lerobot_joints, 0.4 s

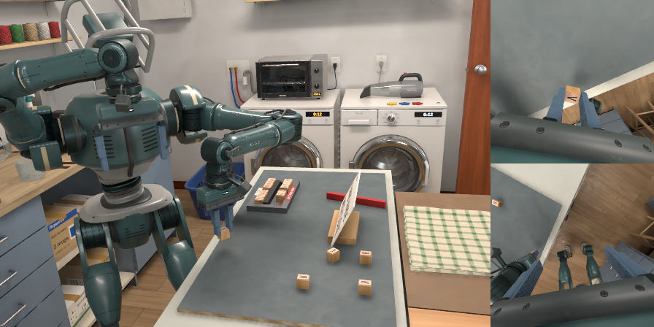R joints 126 13 -103 70 -55 98 -124, 478 -44 1174, 0 0 -100, 0 -100 0, 110. L joints 83 44 -84 112 86 -93 78, 414 160 927, -1 0 -100, 18 -98 0, 25. Torso joints 374. Base. Camera 1383 -195 1456, -86 38 -33, 42 90 -7
{"right_j1.pos": 126.4, "right_j2.pos": 12.9, "right_j3.pos": -103.0, "right_j4.pos": 70.3, "right_j5.pos": -55.4, "right_j6.pos": 98.4, "right_j7.pos": -124.1, "right_grip.pos": 100, "left_j1.pos": 82.9, "left_j2.pos": 44.0, "left_j3.pos": -84.0, "left_j4.pos": 112.2, "left_j5.pos": 86.5, "left_j6.pos": -93.1, "left_j7.pos": 78.2, "left_grip.pos": 23, "t1.pos": 373.9, "forward.pos": 0.0, "left.pos": 0.0, "turn_left.pos": 0.0}

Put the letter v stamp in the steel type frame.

{"right_j1.pos": 126.4, "right_j2.pos": 12.9, "right_j3.pos": -103.0, "right_j4.pos": 70.3, "right_j5.pos": -55.4, "right_j6.pos": 98.4, "right_j7.pos": -124.1, "right_grip.pos": 100, "left_j1.pos": 83.9, "left_j2.pos": 56.9, "left_j3.pos": -81.1, "left_j4.pos": 121.2, "left_j5.pos": 90.2, "left_j6.pos": -95.2, "left_j7.pos": 61.7, "left_grip.pos": 17, "t1.pos": 373.9, "forward.pos": 0.0, "left.pos": 0.0, "turn_left.pos": 0.0}
